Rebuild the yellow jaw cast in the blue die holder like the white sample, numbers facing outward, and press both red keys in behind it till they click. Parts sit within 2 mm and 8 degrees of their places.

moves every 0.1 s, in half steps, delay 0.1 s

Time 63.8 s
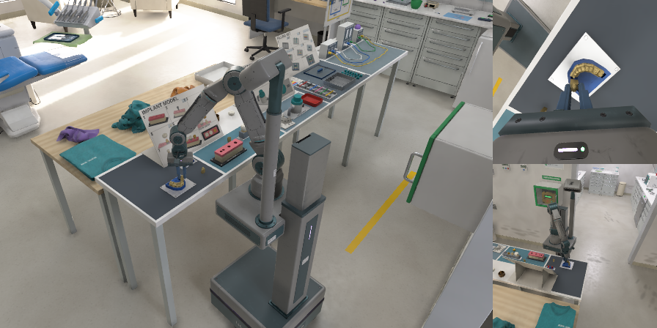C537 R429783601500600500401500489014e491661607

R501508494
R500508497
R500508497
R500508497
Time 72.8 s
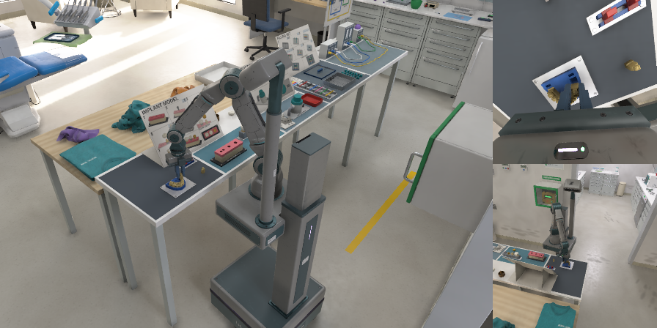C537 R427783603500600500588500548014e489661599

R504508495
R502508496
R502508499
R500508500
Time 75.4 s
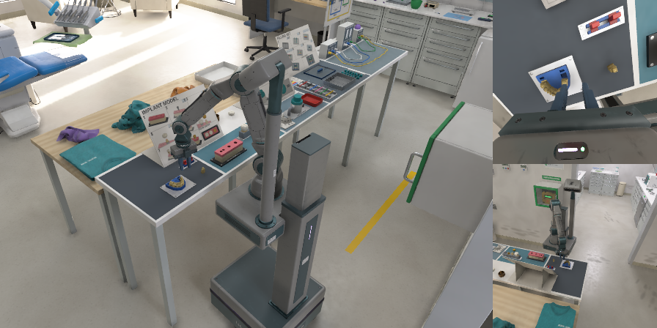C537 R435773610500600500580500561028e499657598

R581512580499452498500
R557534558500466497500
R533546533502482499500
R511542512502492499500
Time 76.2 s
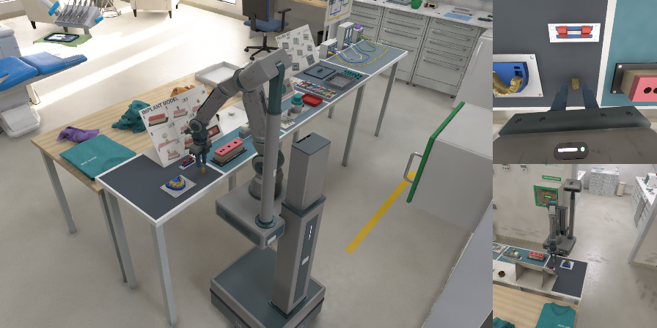C537 R449782625501600500558500582028e503656603

R500520500
R500538500500498500500
R500542500
R500530500
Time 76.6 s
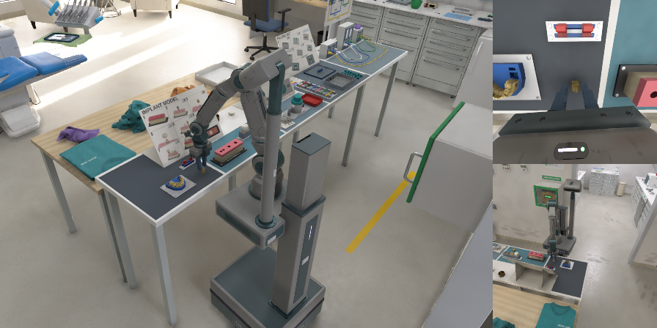C537 R449786625501600500557500582028e501658605

R502516499
hold
R500502500
hold
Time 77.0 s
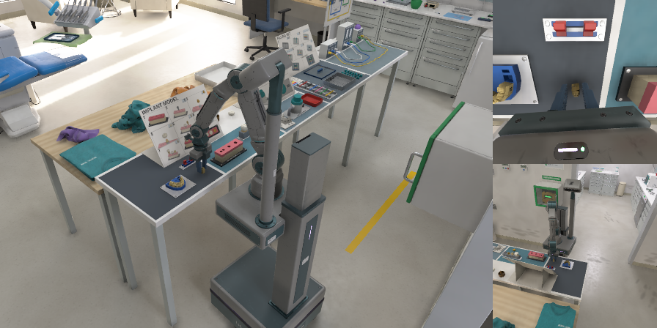C537 R450789625501600500557500582028e497659607

hold
R500498500500500500472
hold
hold
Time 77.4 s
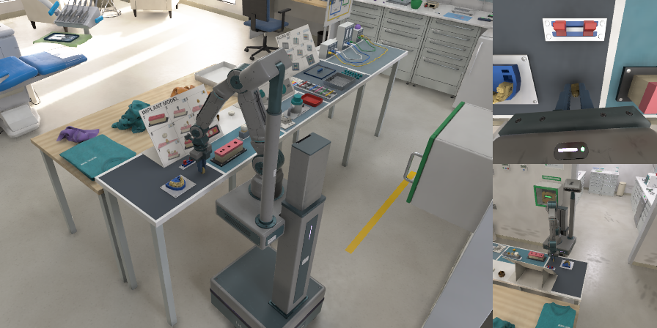C537 R450790625501600500557500582014e497659607

hold
R501490502
R501468502
R496440498
R490418492500502500500
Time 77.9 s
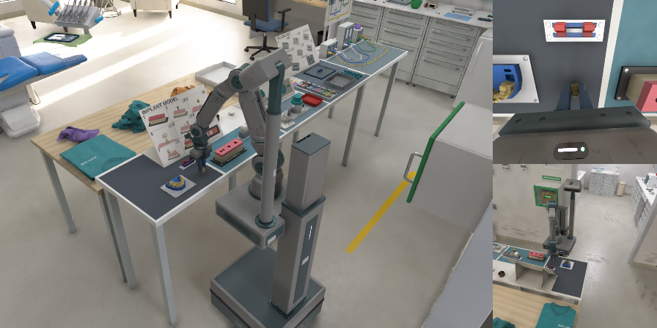C537 R450787625501600500557500582014e499658606

R464414476500506500500
R430428452498514501500
R401460432500520500500
R391500425500522500500
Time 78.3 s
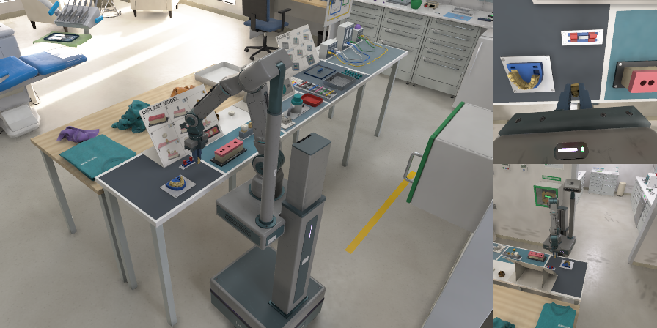C537 R443771620500600500561500579014e507655599

R408536438500518500500
R441562461498512501500
R473564482
R494548495
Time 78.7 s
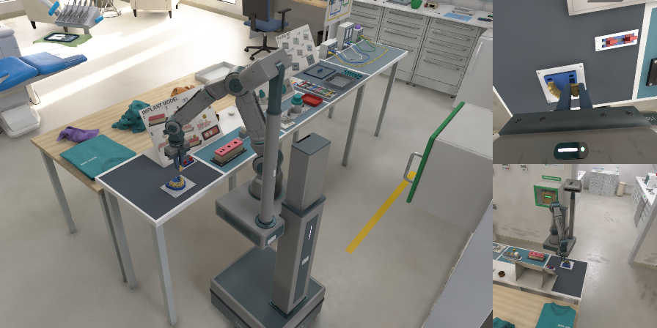C537 R425776607501600500570499571014e492660601

R500528500
hold
hold
hold
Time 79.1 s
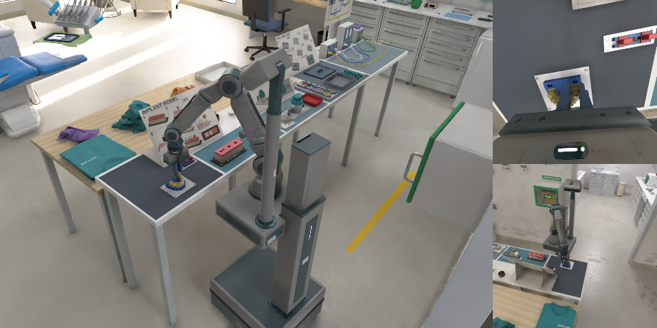C537 R424783607500600499571500571014e487662602

R502500499
R503502498
R507504495
R508506494
R507506495
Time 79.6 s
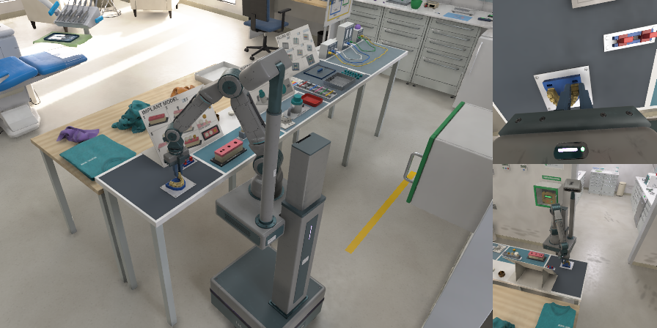C537 R425783606500600499571500571014e487662602

R503508498
R500508500
R500508500
R500506500
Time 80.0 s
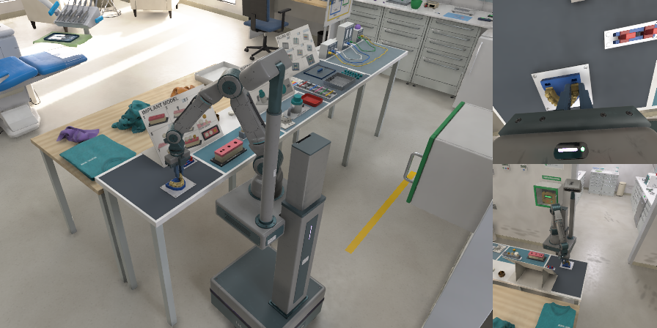C537 R425785606500600499571500571014e487662602

R500506500
R500508500
R500508500
R500508500
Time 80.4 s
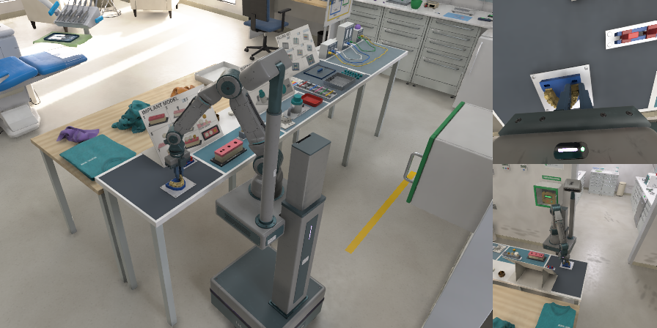C537 R425786606500600499571500571014e486663602

R500508500
hold
hold
R500500500500500500514
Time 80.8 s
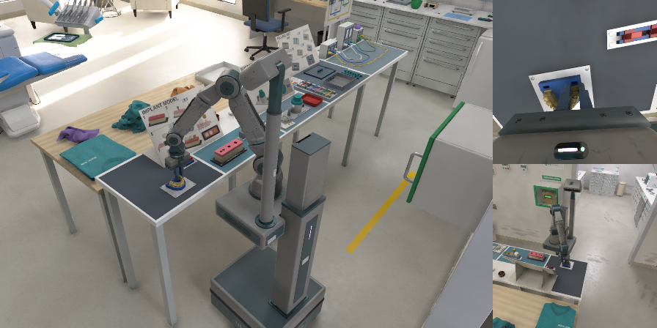C537 R425787606500600499571500571014e485663602

hold
hold
hold
R501498502
R501482502
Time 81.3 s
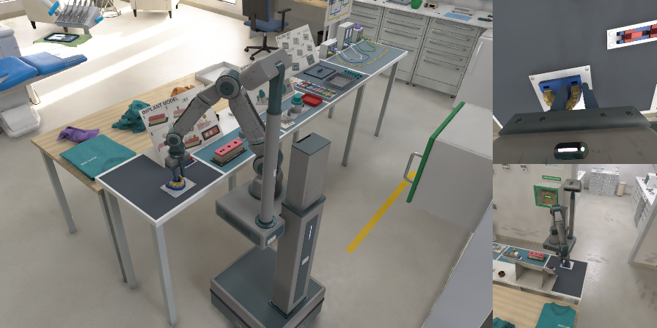C537 R425787605500600499571500571028e485663602

R501462502
R500442510
R502432523500498500500
R503442564500494500500
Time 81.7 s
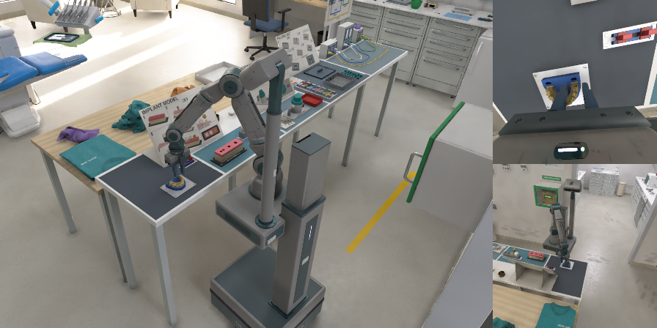C537 R425781606500600500571500571028e489661601

R507462600500490500500
R507488625500488500500
R507508622500488500500
R507530590502492499500
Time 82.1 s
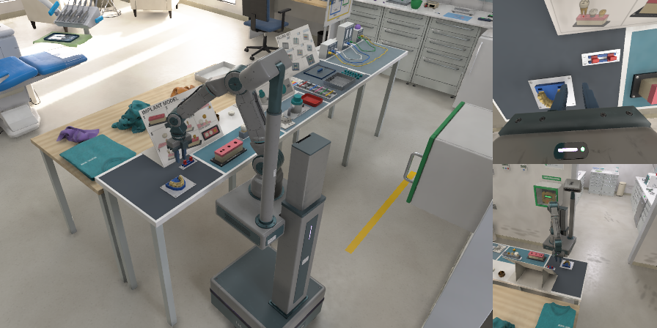C537 R426772624500600499566501575028e494660606

R503544554502494499500
R500544522
R500532507
R501516502
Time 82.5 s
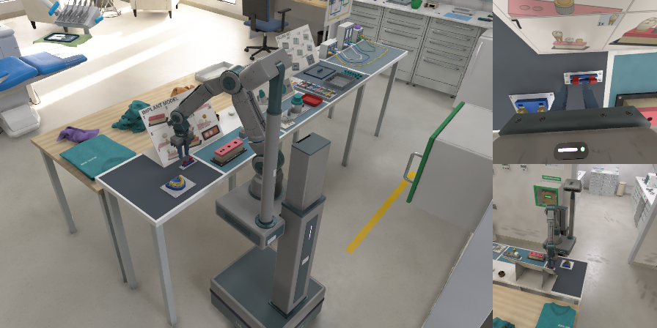C537 R427780637500600500562500578028e489663613

hold
hold
hold
R500516500
R500530500500502500500
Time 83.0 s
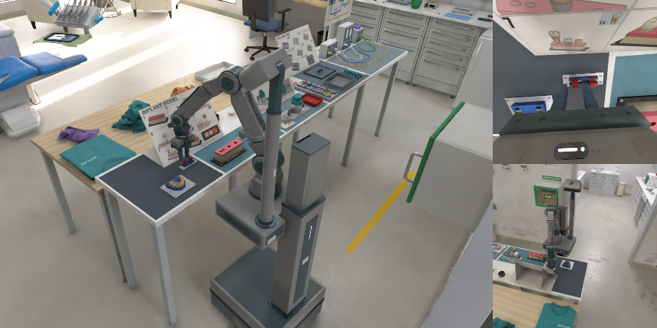C537 R427782637500600500563500578028e488664613

R500532500
R500522500498502501500
R502512499
hold
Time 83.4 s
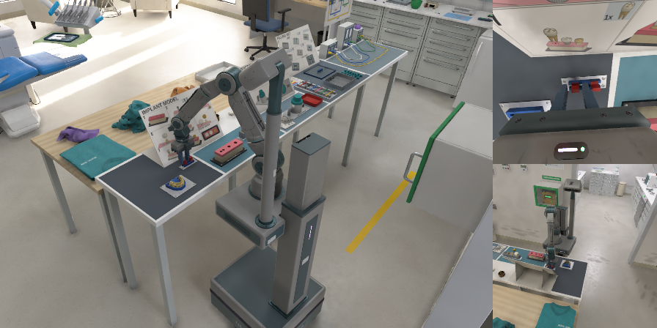C537 R427787637500600500563500577028e485666615

hold
hold
R498500501500500500472
hold
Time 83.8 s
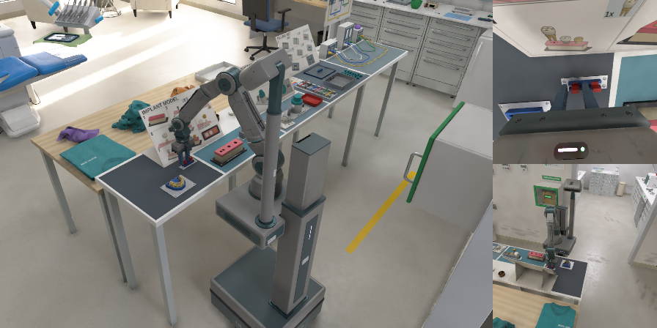C537 R427788637500600499564501577025e485666615

R500500500
hold
R500488500
R500470500
R499446496
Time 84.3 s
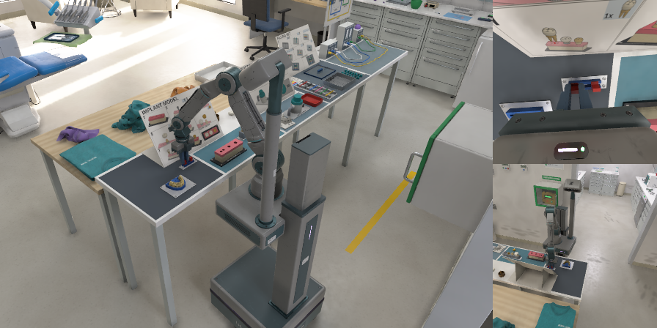C537 R427785637500600499564501577014e486665614

R496428488
R486424463
R473434426
R460456394
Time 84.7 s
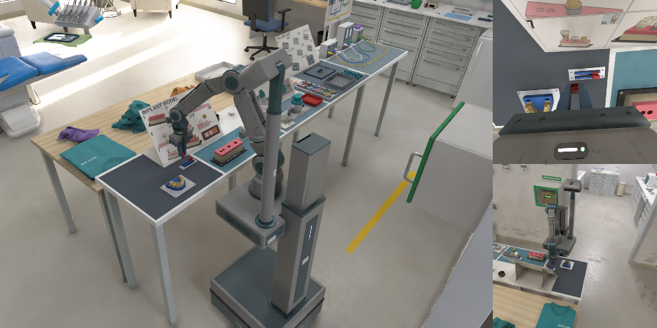C537 R425773632500600499564501577014e492662610

R454480378
R453504377
R455524383500500500500
R464542406
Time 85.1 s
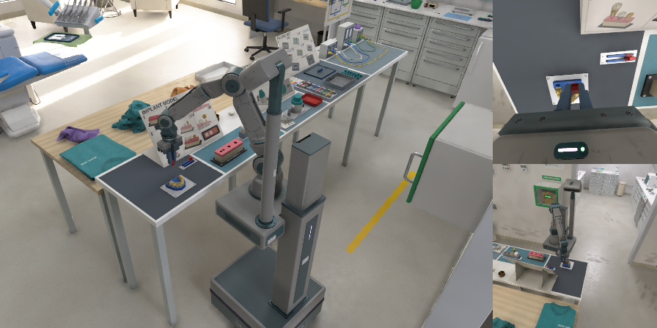C537 R416769608500600500564500577014e490661602

R477558443
R491558477
R499544496
R500524500
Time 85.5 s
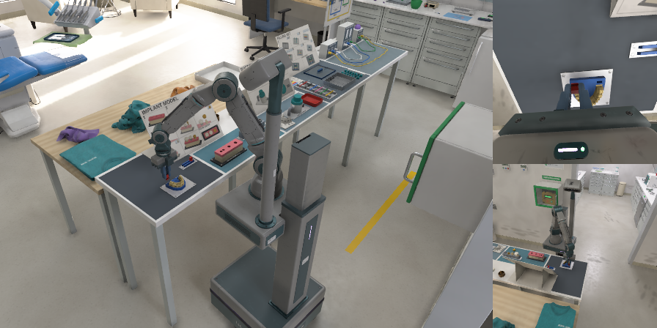C537 R412780597500600500564500577014e481665600

hold
hold
hold
R503500500
R506502498
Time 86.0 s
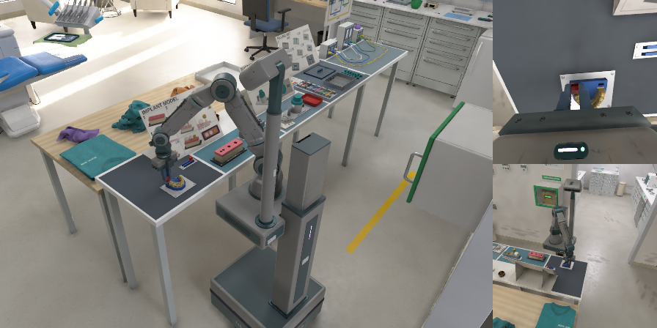C537 R412782597500600500564500577014e479666600

R507504495
R507504495
R505506497
R503506498
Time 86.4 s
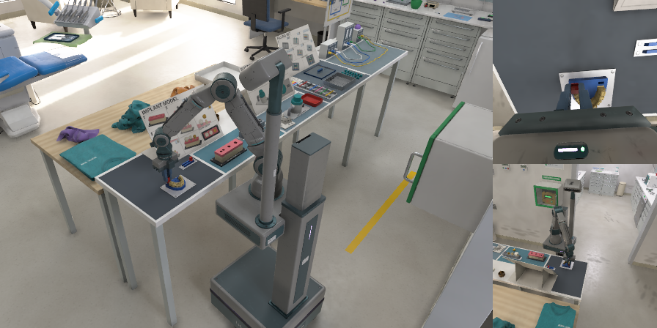C537 R413783597500600500564500577014e480666600

R502508499
R500508500
R500508500
R500506500
